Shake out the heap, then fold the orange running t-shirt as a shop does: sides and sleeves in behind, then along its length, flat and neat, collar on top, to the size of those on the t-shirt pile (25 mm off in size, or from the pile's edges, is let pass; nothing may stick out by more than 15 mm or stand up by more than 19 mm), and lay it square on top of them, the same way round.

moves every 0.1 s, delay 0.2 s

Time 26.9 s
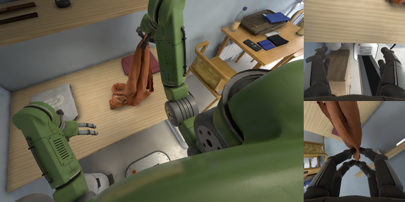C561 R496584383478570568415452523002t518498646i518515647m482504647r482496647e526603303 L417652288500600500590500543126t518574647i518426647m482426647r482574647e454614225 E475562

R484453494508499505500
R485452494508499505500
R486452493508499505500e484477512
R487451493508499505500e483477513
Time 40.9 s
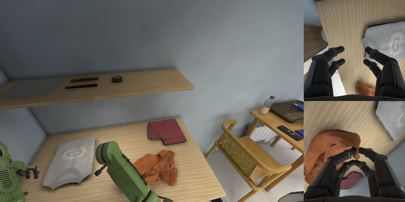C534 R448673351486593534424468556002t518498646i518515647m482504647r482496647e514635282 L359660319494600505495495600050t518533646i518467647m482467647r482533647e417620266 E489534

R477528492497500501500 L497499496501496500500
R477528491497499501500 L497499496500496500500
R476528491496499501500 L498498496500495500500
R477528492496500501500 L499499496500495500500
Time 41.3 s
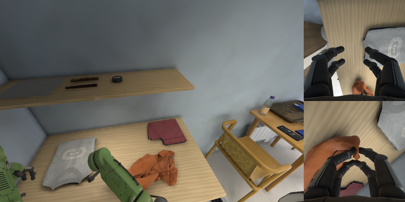C534 R438686347487595529423472557002t518498646i518515647m482504647r482496647e507633284 L357660318493600505489494599050t518533646i518467647m482467647r482533647e416620266 E489534

R479525493497500500500 L499499496500496500500
R482521494497500500500 L499499497500497500500
R486515495 L499498497501497500500
R491511496499499501500
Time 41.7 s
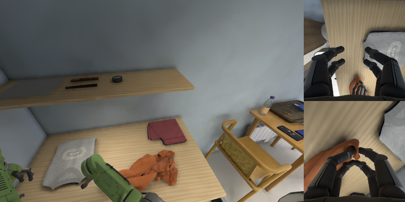C534 R428698344487596524423475559002t518498646i518515647m482504647r482496647e499627287 L356659317493600505482494598050t518533646i518467647m482467647r482533647e416620265 E489534

R496505497 L501499498500499500500
L502499499
hold
hold
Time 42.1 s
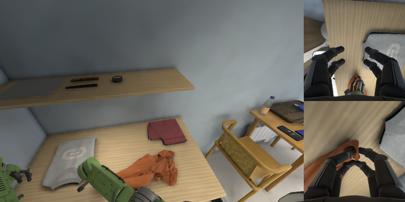C534 R424702343487597522423476559002t518498646i518515647m482504647r482496647e496625288 L355659316493600505480494598050t518533646i518467647m482467647r482533647e416621265 E489534

hold
hold
L502498499
R502498500
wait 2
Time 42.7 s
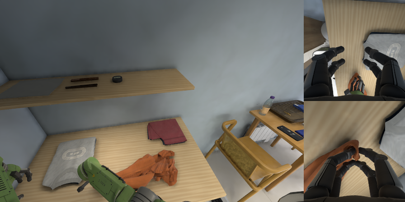C534 R424702343486597522423476558002t518498646i518515647m482504647r482496647e496625288 L355659316493600505480494598050t518533646i518467647m482467647r482533647e416620265 E489534

hold
E500501
E506513
E520538
E535566
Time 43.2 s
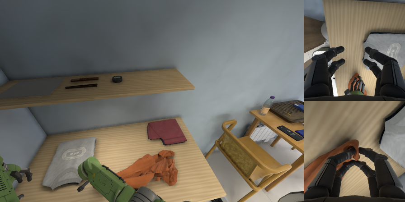C534 R424702343486597522423476558002t518498646i518515647m482504647r482496647e496625288 L355659316493600505480494598050t518533646i518467647m482467647r482533647e416620265 E489534

E543581
L502499498 E539573
E525547
hold
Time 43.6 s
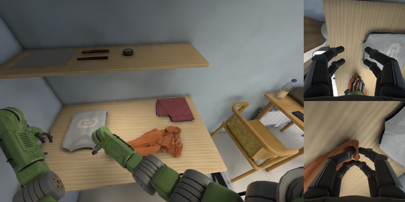C549 R440698356490597524431476569002t518498646i518515647m482504647r482496647e504621291 L368655338494600506493494600050t518533646i518467647m482467647r482533647e421616279 E496549

hold
hold
hold
hold
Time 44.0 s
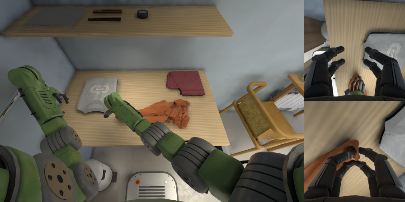C556 R448696361491597524436476573002t518498646i518515647m482504647r482496647e507619292 L375653348494600506500494600050t518533646i518467647m482467647r482533647e424615286 E500556

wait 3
Rt500531477i500453466m500457463r500543463
Rt500511490i500472484m500478483r500522483
Rt500484499i500501497m500511497r500489497
Rt501473500i500516500m500526500r500474500
Rt501473501i500521501
Ri500518502
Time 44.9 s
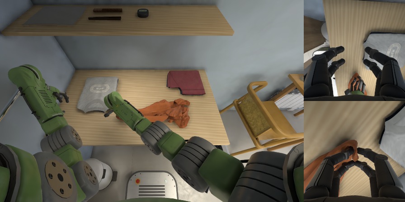C556 R448696361491597524436476573015t518484645i518515644m482512644r482488644e507619292 L375653348494600506500494600050t518533646i518467647m482467647r482533647e424615286 E500556

Rt500495500i500507500
Rt500501500i500501500
hold
hold
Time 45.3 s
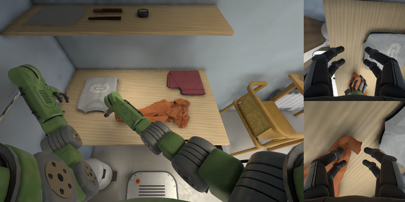C556 R448696361491597524436476573047t519468646i518531646m482530647r482470647e507619292 L375653348494600506500494600050t518533646i518467647m482467647r482533647e424615286 E500556

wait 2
R501498499
R502491498
R504483498
R508473498
R511464498499501499500
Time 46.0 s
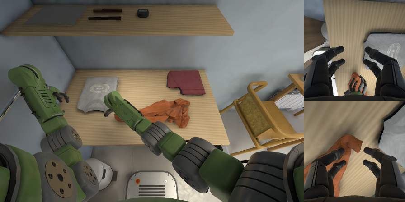C556 R448693361491597525436476573046t519469646i518531646m482530647r482470647e509620291 L375654348494600506500494600050t518533646i518467647m482467647r482533647e424615286 E500556

R514459499
R517458500499500498500
R520465500
R523474501499500498500
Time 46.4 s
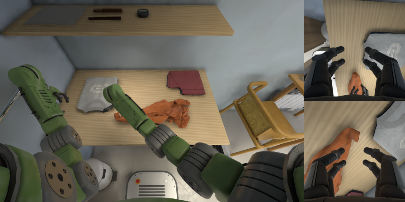C556 R454677361492597524436477573046t519469646i518531646m482530647r482470647e512621290 L375653348494600506500494600050t518533646i518467647m482467647r482533647e424615286 E500556

R528482502498500498500
R532485503498499498500
R536487504498499498500
R540489505498499498500
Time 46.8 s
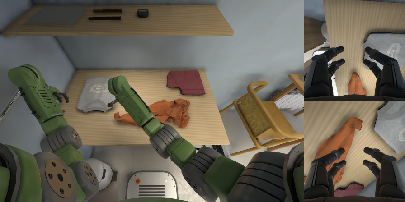C556 R465668362494597522435479573046t519469646i518531646m482530647r482470647e517623290 L375653348495600506500494600050t518533646i518467647m482467647r482533647e424615286 E500556

R544490506498499498500
R548491506497499497500
R550492506
R551493506498499498500
